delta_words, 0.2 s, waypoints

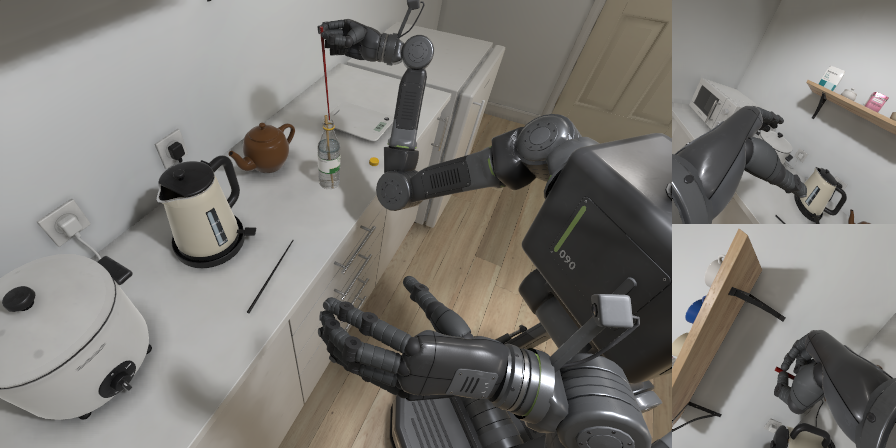R -36 332 854, -92 -10 -38, -39 2 92, 0, tips 18 36 106, 19 53 108, 6 44 67, -10 41 60, -21 40 55. L 45 354 212, -59 18 79, 79 36 51, 96, tips 15 12 123, 21 -106 124, 4 -106 125, -13 -107 122, -28 -104 102. Camera 766, 0 74 67, 100 -1 0

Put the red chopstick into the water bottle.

R down 9t501503498i501497498m500500500r500501499l500501500 L right 0
